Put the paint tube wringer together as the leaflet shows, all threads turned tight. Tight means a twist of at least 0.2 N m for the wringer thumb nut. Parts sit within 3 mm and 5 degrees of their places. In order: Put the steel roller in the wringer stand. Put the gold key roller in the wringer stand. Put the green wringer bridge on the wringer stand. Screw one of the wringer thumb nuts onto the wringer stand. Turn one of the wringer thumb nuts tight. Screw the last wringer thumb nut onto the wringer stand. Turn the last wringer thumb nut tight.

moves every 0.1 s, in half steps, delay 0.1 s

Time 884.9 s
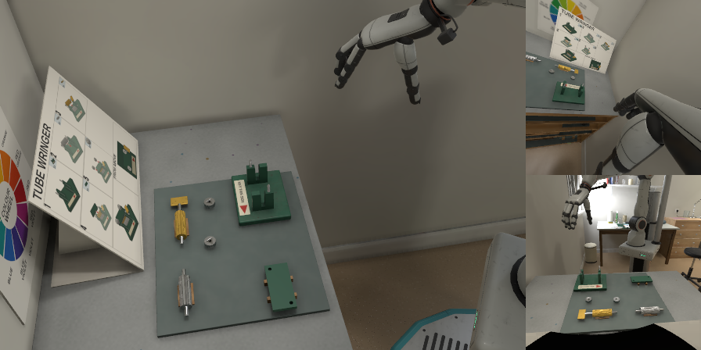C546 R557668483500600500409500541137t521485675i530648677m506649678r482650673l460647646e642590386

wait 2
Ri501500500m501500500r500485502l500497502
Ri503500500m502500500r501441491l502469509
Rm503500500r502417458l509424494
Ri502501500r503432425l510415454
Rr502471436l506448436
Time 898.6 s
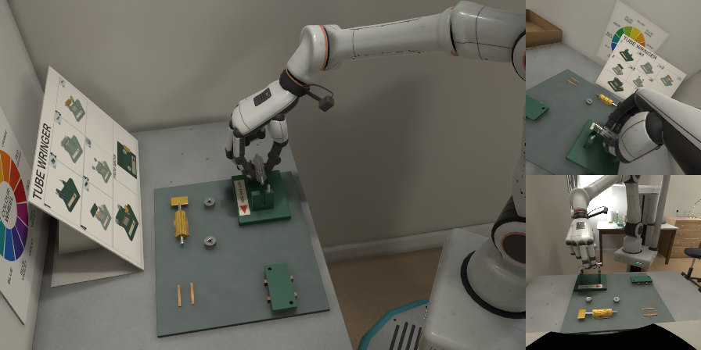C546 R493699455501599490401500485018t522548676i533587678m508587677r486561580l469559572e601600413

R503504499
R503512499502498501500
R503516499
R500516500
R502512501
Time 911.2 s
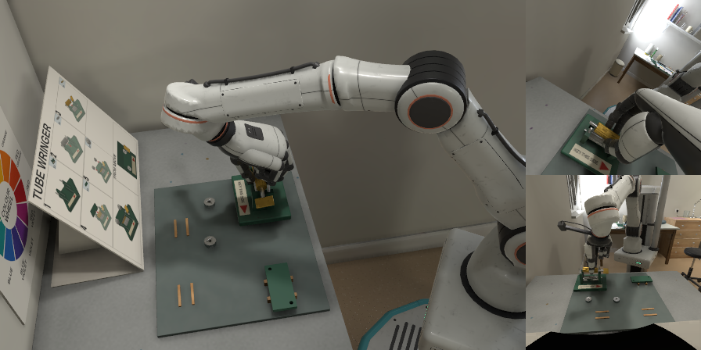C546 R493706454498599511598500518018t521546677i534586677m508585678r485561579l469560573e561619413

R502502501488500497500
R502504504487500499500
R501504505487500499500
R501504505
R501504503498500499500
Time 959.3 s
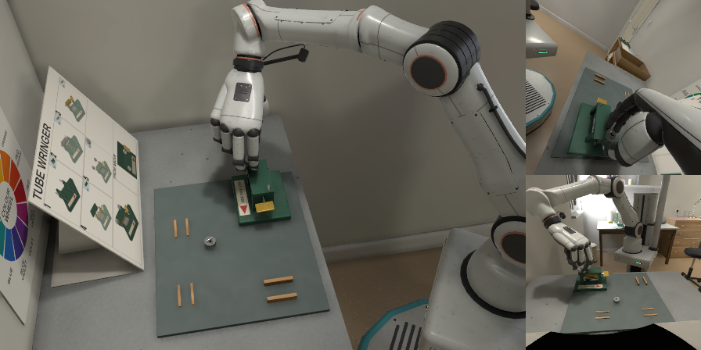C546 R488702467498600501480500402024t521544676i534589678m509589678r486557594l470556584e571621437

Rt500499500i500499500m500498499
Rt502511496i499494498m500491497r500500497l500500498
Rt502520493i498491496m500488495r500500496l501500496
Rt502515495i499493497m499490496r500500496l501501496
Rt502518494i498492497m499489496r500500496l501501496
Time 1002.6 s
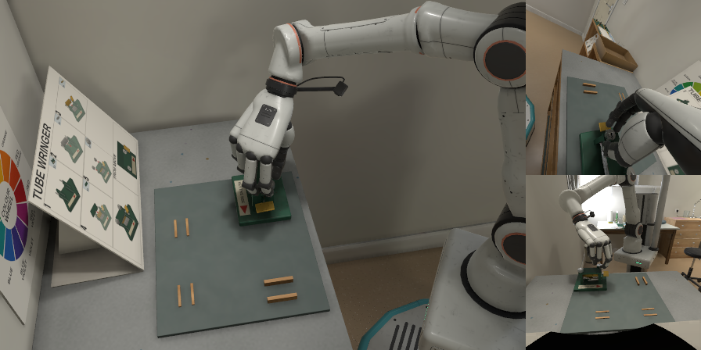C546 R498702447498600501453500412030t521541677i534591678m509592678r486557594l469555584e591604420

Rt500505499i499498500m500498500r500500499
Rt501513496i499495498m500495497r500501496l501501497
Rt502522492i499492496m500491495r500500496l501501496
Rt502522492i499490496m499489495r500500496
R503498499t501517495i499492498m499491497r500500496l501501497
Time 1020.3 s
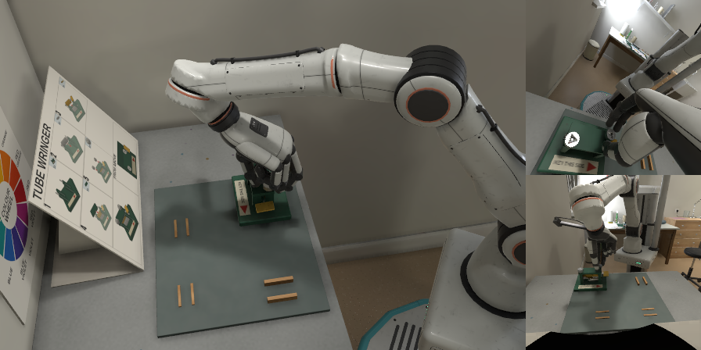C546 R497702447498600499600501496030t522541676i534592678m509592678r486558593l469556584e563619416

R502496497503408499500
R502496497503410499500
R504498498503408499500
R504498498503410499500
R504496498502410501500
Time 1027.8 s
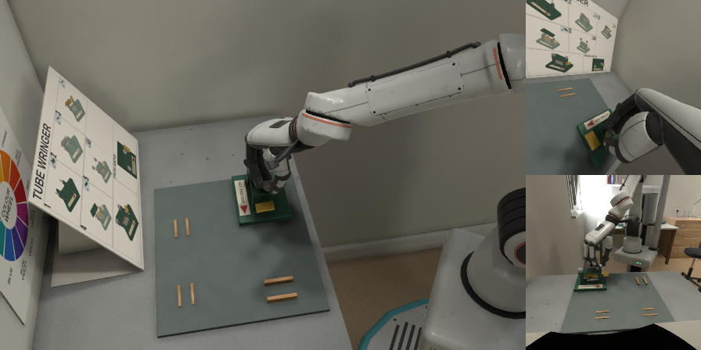C546 R498702446499600499441500581015t522550676i534584678m508587678r486561579l469559572e615597401

R500498500501586498500
R500498500499590497500
R502498501499590497500
R502496501499590497500
R502496501498590496500
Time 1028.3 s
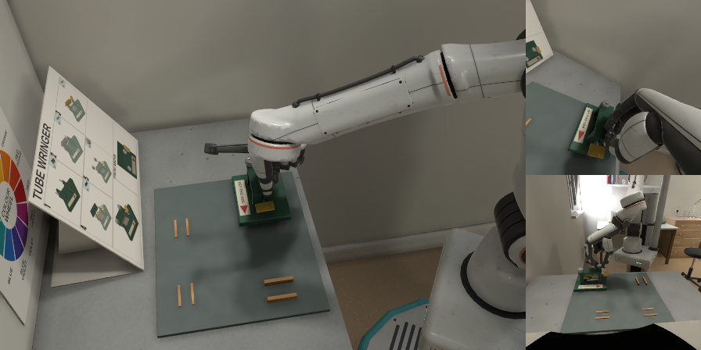C546 R497703446498600500516500599015t521549676i534584678m508586678r486561579l469559572e594600402

R502498501498590496500
R502498501498588496500
R503498502498590499500
R503498502498588499500
R503498502498590499500
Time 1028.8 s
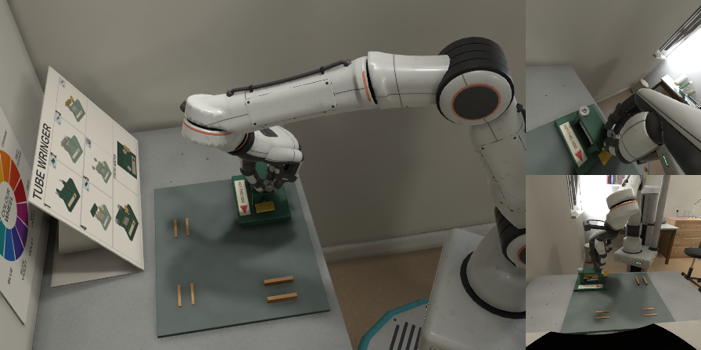C546 R497703447499600501586501552015t521549676i534584678m508586678r486561579l469559572e571611408

R503498502497590501500
R504498500497588501500
R504498500497588501500
R504496500497588501500
R504496500496586502500
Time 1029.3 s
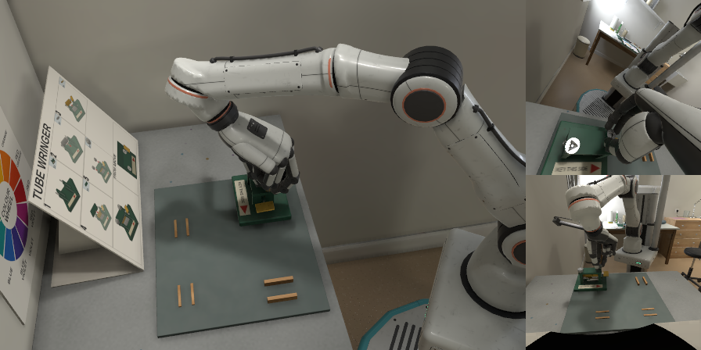C546 R497703447500600501595501468015t521549676i534584678m508586678r486561579l469559572e561621419

R504498500496586502500
R504496500498576503500
R503496499498554503500
R503496499500532504500
R503496499500514504500t500521493i498490496
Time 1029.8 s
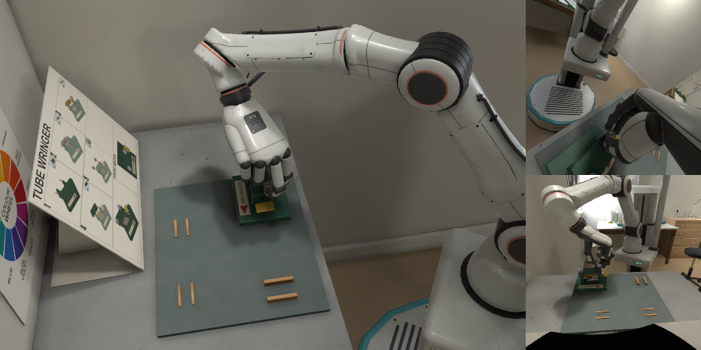C546 R498703447501600500550500413015t521548676i534583678m508586678r486561579l469559572e566619427

Rt500512497i499494498m500493497
Rt500501500i500499500m500499500
Rt500499500i500501500m500501500
Rt500499500i500502500m500501500
R502498501500498500500t500499499i499502499m500502499
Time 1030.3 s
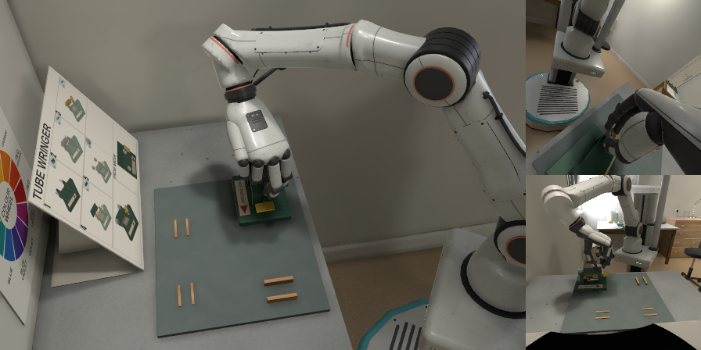C546 R498703447499600500544500410018t521547676i535584678m508587679r486561579l469559572e568618427

Rt500498500i499502500m500502500
Rt500495500i499507500m500505500r500499502l500499502
Ri500507500m500504500r500497509l501497507
Ri500504500r500499507l501498505
Rr500499504l502497505
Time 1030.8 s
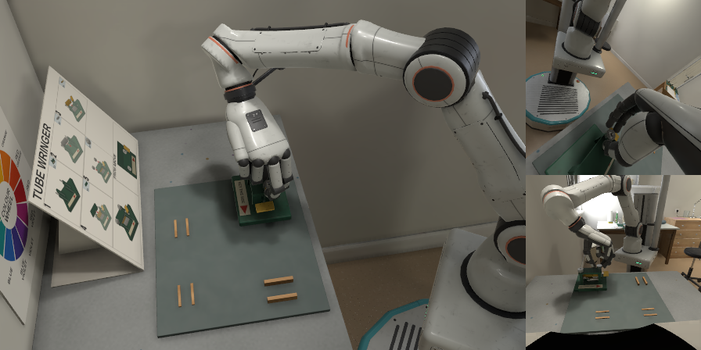C546 R498702447499600500545500411029t521542676i533592678m508592678r486559583l469558575e568618427

Ri500499500r500500503l501498504
R503500499m501499500
Rr500500503l500500503
Rr500500503
Rr500500503l500501502
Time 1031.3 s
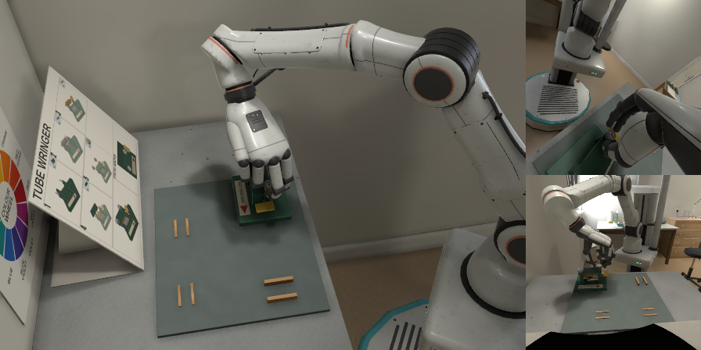C546 R498703447499600500545500411030t521541676i534592678m509592678r486558590l470555582e568618427

Rr500499502
R502498501500498500500r500499502
R500498500500482500500l501500501
R500498500500464500500
R499498497500442500500
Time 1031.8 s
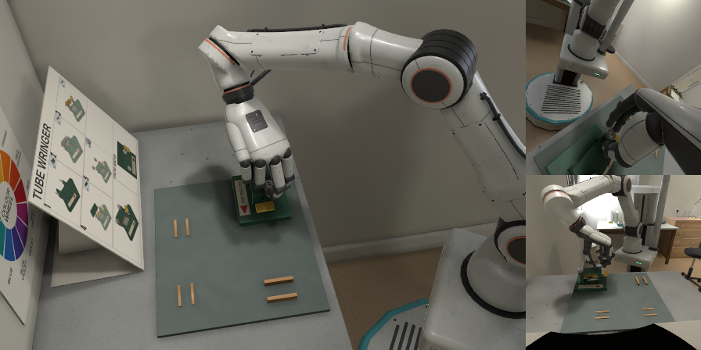C546 R498703447499600500553500415030t521541676i534592678m509592678r486557594l470555585e567619427

R501498498501422498500
R499498497501414498500
R499498497501410498500
R499500497504410498500
R500500496504410498500
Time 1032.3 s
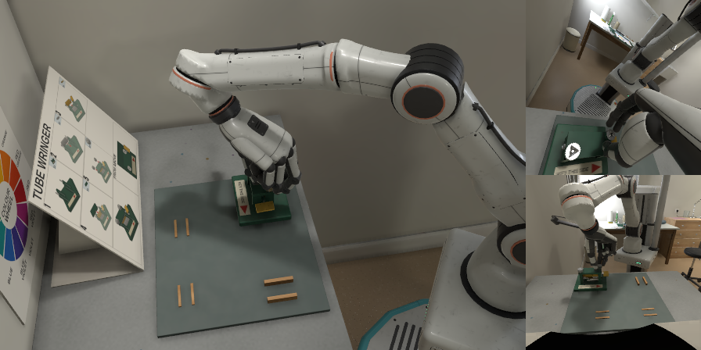C546 R497702447498600499597501475030t521541676i534592678m509592678r486557594l470555585e562621420

R502498497501410498500
R504498498501410498500
R502498497503410499500
R502498497503410499500
R504496498502408501500
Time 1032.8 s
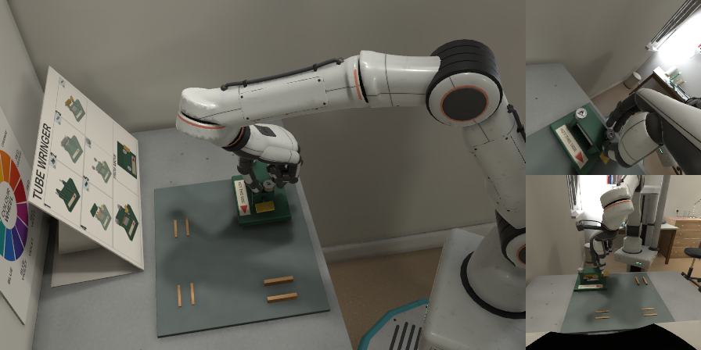C546 R497703446500600499582501557030t521541676i534592678m509592678r486557594l470555585e570612408

R504496498502410501500
R504496498502410501500
R504498498502410501500
R505496499501410503500
R505496499501410503500
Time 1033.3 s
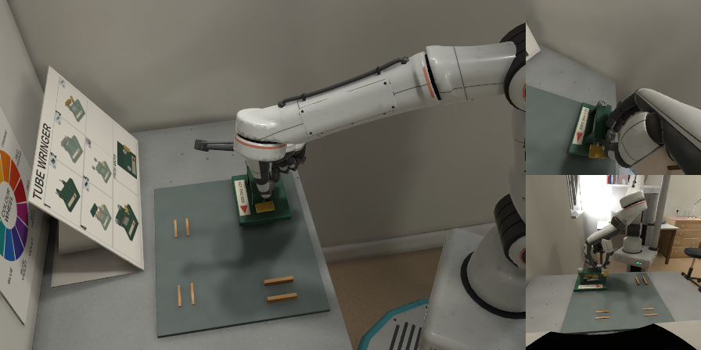C546 R497703446501600499510500599030t521541676i534592678m509592678r486557594l470555585e592601403

R505496499501410503500
R505498499500412504500
R507498500500426504500
R506496501500442504500
R504496500498450503500
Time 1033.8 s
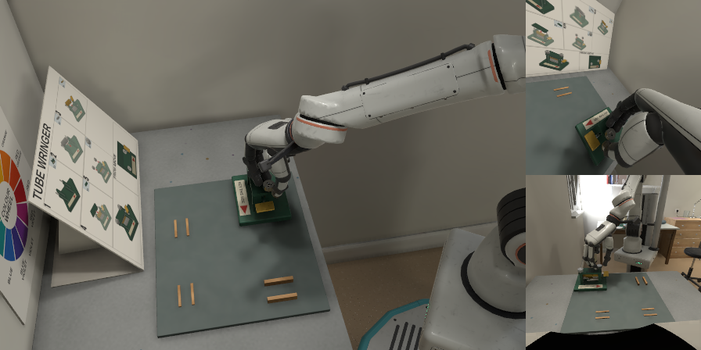C546 R498703446501600500437500578030t521541676i534592678m509592678r486557594l470555585e614597401

R503498502499454502500
R503498502499460502500
R502498501498464503500
R502498504498466503500
R502498504499468502500
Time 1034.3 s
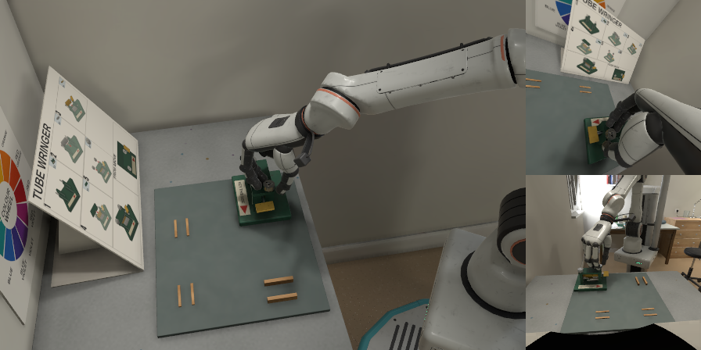C546 R499703446500600500412500547030t521541676i534592678m509592678r486557594l470555585e618597400

R503498502499468502500
R502498501499468502500
R501498503499466502500
R501498503497464501500
R502498501497464501500
